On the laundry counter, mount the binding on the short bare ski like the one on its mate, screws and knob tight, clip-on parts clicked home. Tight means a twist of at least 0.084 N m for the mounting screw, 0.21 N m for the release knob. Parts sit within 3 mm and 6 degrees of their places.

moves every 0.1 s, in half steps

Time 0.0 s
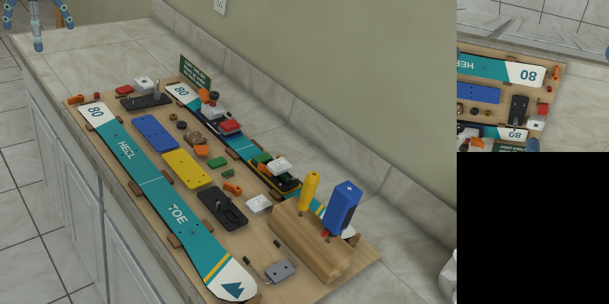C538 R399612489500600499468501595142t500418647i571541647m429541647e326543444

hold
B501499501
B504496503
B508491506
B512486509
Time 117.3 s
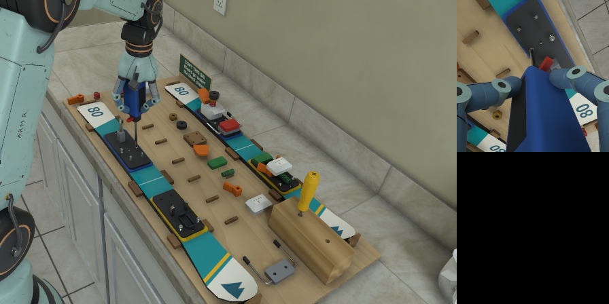C538 R461643468497600503411496545034t500480642i525512645m475511645e441549389

R500490500500508500500
R500488500500502500500
R500486500
R500488500500516500500t500527483i450474449
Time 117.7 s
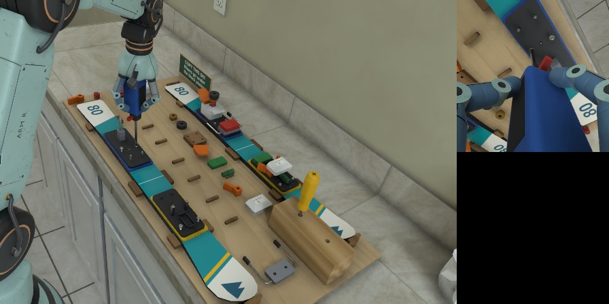C538 R462642469497600503413496549034t500480642i526511645m476512645e441549389

R500490500500538500500
R499492499500530500500
R500492497500510500500t500527484i447479452
Ri446482451m546480459
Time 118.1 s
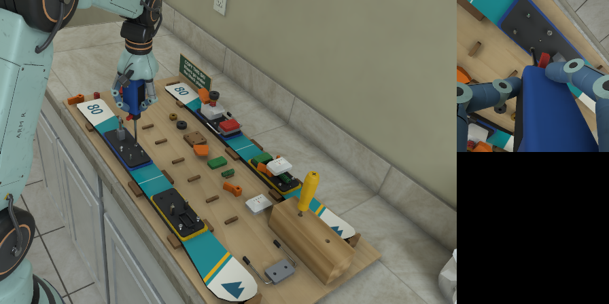C538 R462642469498600504423496564034t500481642i529505645m480517645e441549388

R499494499t500525485i446483452m545478459
R499494499499494501500i445484453
R499498499499476501500
R499500499500458500500
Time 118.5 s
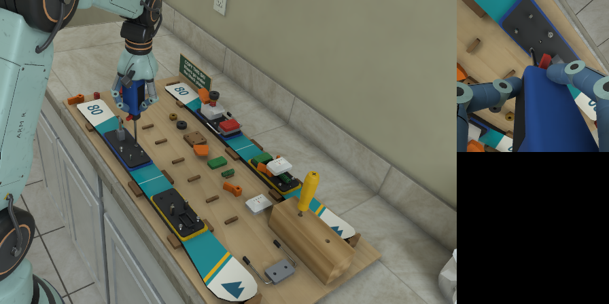C538 R461642469497600503417496555033t500481642i528508645m478515645e441549389

R501502499500468500500t500524485i445483452m547478458
R501502499i446481450m548481459
R501500499500496500500
R499498499t500523486i447480451
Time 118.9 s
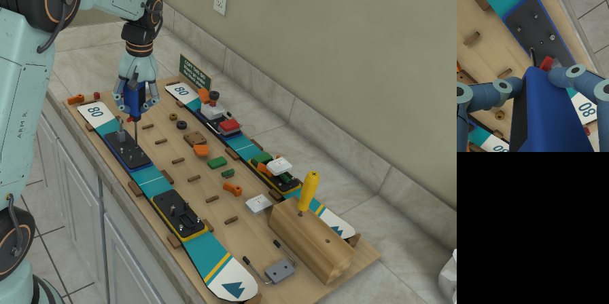C538 R462643469497600503412496547033t500481642i526510645m476513645e441549389

hold
hold
R500498500500508500500
R500500500500516500500t501522487i447481452m550483458
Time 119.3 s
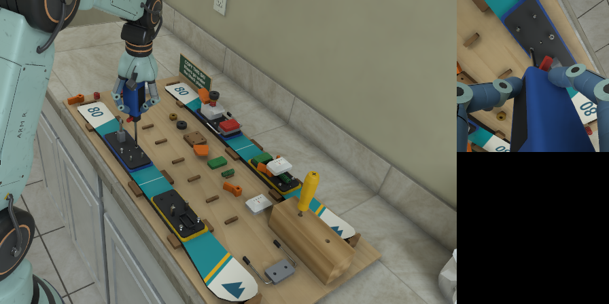C538 R462643469497600503414496551033t500481642i527510645m476513645e441549389

R500500500500512500500t501522487i448482454m550482457
Ri448483455
hold
Rt501521488i447484455
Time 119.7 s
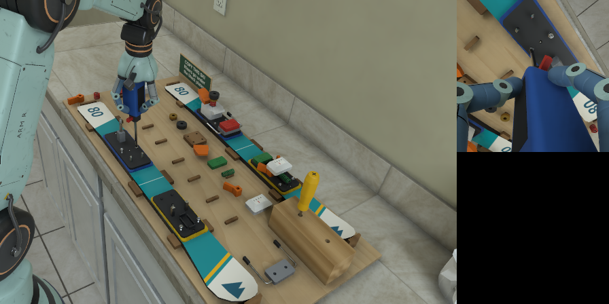C538 R462643469497600503416496554034t500482642i527509645m477515645e441549389

R500500500500502500500
R500498500500512500500
R500496500500520500500t501520489i446485456m548480458
R500496500500506500500
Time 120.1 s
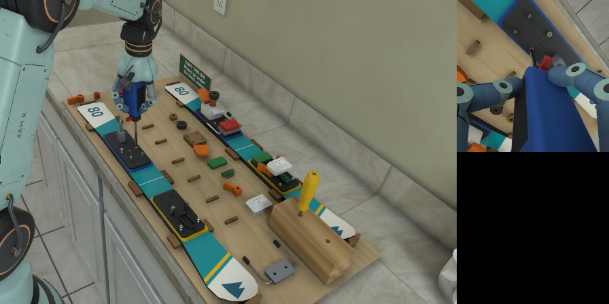C538 R462643469498600503421496561034t500482642i527510645m477514645e441549389

R499494499500490500500
R500494500500498500500t501520489i446486455m548480457
R500494500500512500500t501520489
R500492500500506500500t501520489m548480458
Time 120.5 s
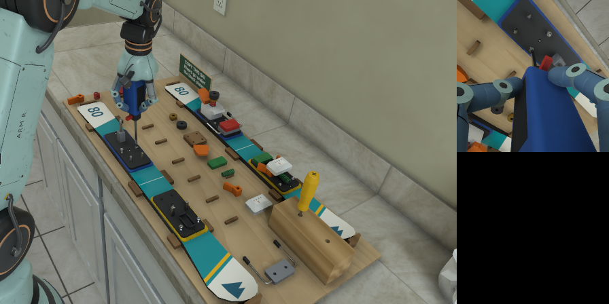C538 R461642468498600503421496561034t500481642i527510645m477514645e441549389

R500492500t501520489
R500492500500518500500t501520489
R500494500500540500500t501520489
R500496500500532500500t501520489
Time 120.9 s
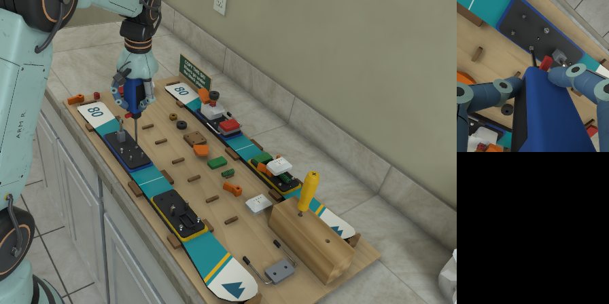C538 R462641469498600503432497574034t500481643i527510645m476514645e441549389

Rt501519489
Rt501519489
Rt501519489
R500494497501502501500t501519489
R493480493501506501500t501519489
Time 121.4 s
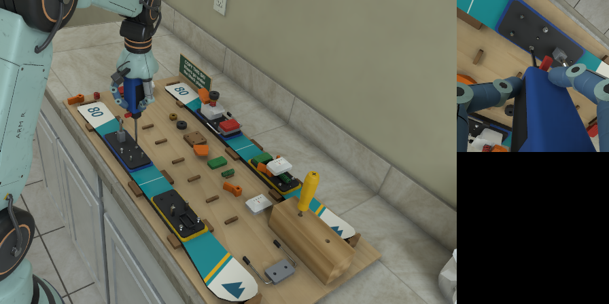C538 R462641468498600504434496575034t500481643i527510645m476514645e440549388

R486466486503512503500t501519489
R473470473503518503500t501519489
R463484463504520504500t501519489
R469502469501516504500t501519489m549480457
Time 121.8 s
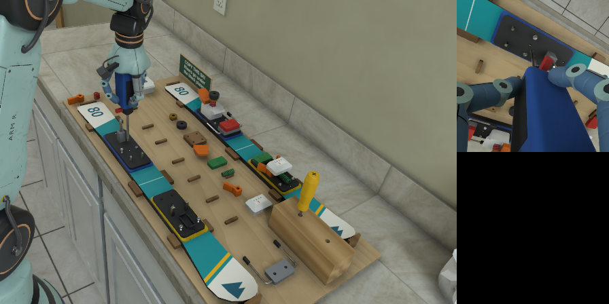C538 R456636463497600507444493583034t500481643i527510645m476514645e438545380

R483514483500510503500t501519489
R493512496t501519489
Rt501519489
R499498499t501519489
